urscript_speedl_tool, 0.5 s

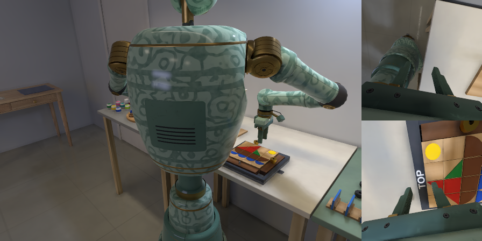R 382 551 1058, 0 100 -1, -65 -1 -76, 45. L -38 542 1092, 0 100 1, 77 -1 64, 49. Base. Camera 628, -2 38 92, 100 4 0

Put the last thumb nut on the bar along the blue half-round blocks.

speedl(in_tool([-0.089, -0.104, 0.042, 0.01, -0.01, -1.23]), a=5) # right
rq_move(151) # right
speedl(in_tool([0.000, 0.000, 0.000, 0.00, 0.00, 0.00]), a=5) # left
rq_move(140) # left
set_base([0.000, 0.000, 0.000])
